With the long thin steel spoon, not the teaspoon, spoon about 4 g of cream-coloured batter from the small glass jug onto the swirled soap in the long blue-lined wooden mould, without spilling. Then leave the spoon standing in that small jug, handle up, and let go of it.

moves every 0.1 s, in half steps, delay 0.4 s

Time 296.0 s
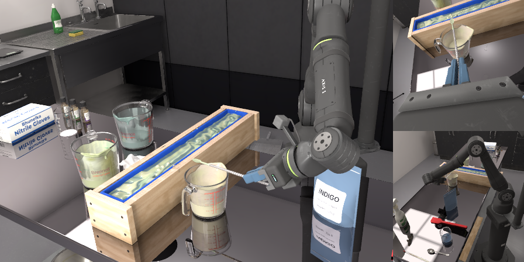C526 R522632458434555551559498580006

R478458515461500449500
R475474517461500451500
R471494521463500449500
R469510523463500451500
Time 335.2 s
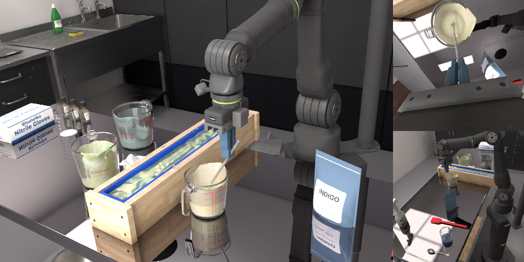C526 R511623466501600500559499580006

R527526477546500561500
R541514463560498582500
R549500459565498590500
R537516473567500592500
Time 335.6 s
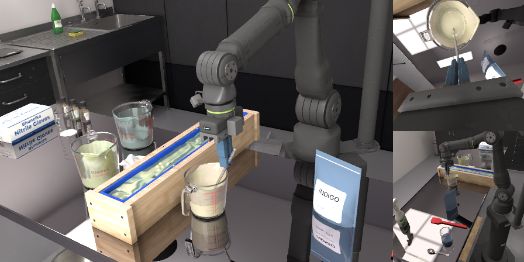C526 R511628466504600498559499580006

R516534490560500586500
R508516496538498555500
R508482496
R506478498
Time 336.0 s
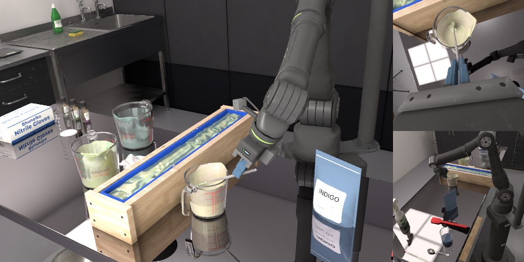C526 R518631460453581536559498580006

hold
hold
R500500500
hold
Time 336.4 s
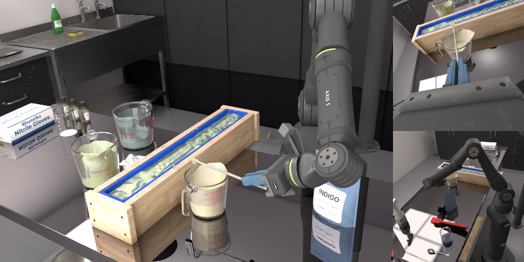C526 R521633459427543554559500580006

hold
hold
hold
hold
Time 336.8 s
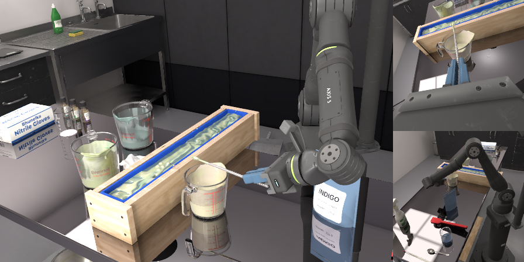C526 R522633458428543554559500580006

hold
hold
hold
hold
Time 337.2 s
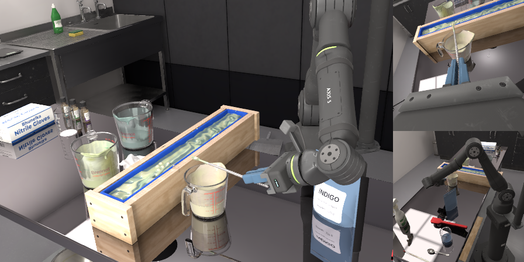C526 R522633458428543554559500580006

R496496504498500498500
R490492510496500496500
R479494519
R469500527
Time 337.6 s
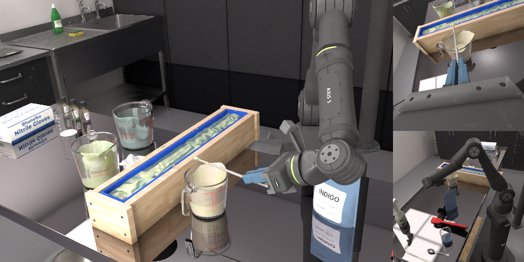C526 R522633458428543554559500580006

R457502537
R451504545502500502500
R445504550502500504500
R445506550502500504500
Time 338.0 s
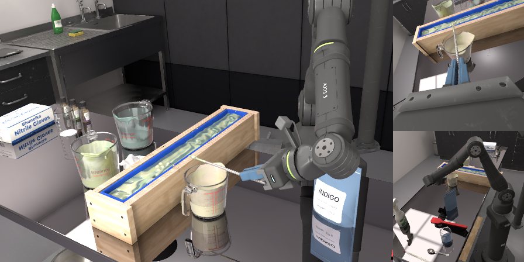C526 R519632460428546553559500580006

R449508547502500502500
R455508541500500498500
R465488531489500482500
R475462523473500463500
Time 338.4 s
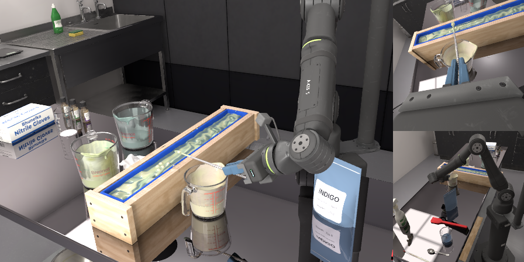C526 R509632470428544553560500580006

R481446517463500453500
R479444517459500447500
R473446519458500443500
R469450521460500445500
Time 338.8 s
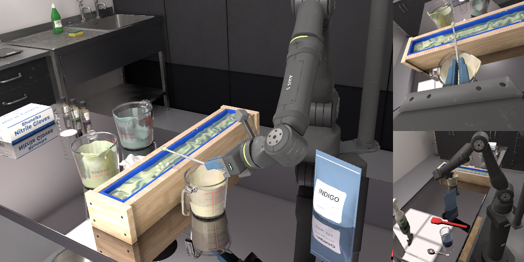C526 R499633479430549552560499580006

R463452525459500447500
R461458527463500451500
R471474521475500467500
R490490508490500488500
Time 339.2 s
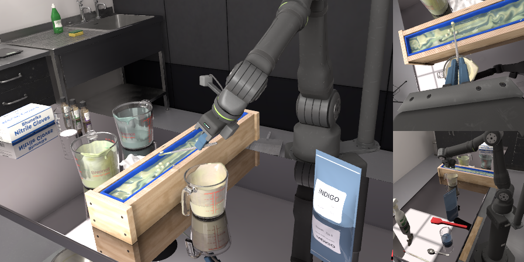C526 R494621483457584533560499580006

R498498502
R500498500
R504486496502500502500
R514474488504500504500
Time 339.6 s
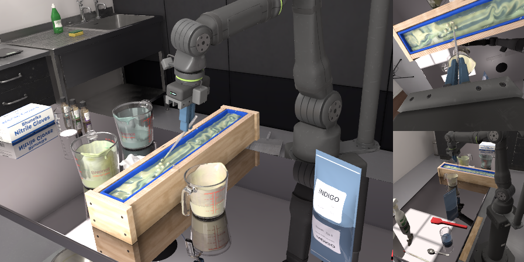C526 R487613488488599509559500580006

R535472471
R555476452502500502500
R572486436
R582496426
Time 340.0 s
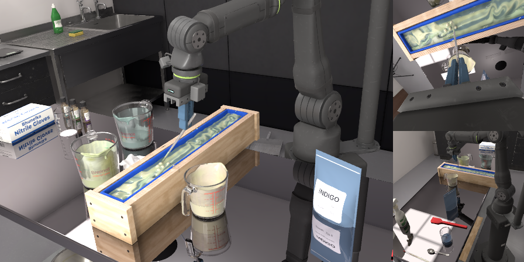C526 R487611488489599508559500580006

R584504424498500498500
R576516432496500494500
R543544461490500486500
R508572490485500478500
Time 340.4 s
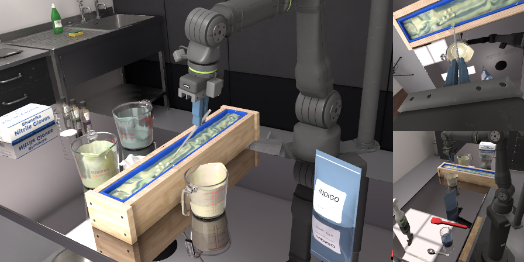C526 R498606478487599510559500580006

R490578506485500478500
R490572508486500484500
R494554506492500490500
R496536504496500496500
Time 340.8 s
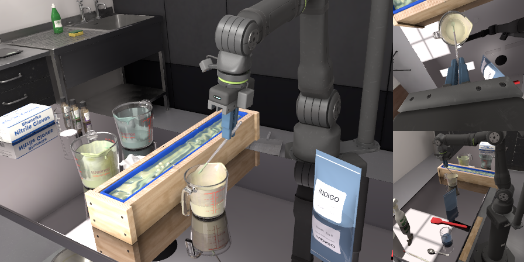C526 R513613465493600506559499581006

R498520500498500498500
R500510498502500504500
R510518490525500531500
R525526479548500561500
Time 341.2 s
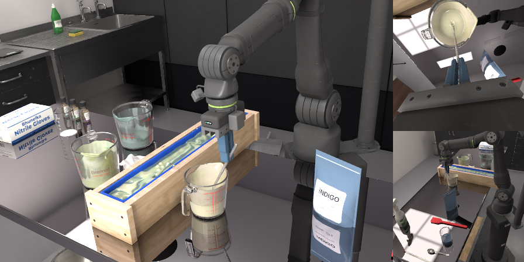C526 R511626466504600498559499581006

R543514463562498582500
R551500459565498592500
R535516473563498590500
R514534490558500584500
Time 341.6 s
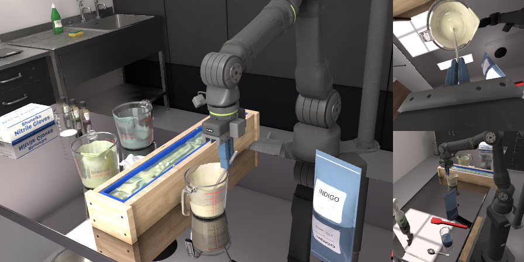C526 R512630466496600504559499580006

R508514496537500553500
R510482494
R504476498
R502492498
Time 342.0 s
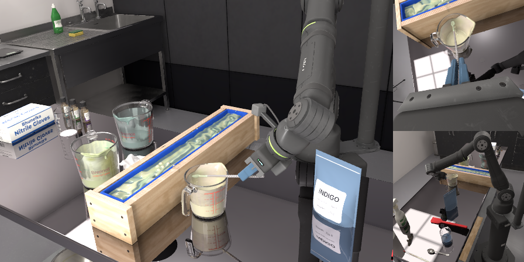C526 R520633459441567545560499580006

hold
hold
hold
hold
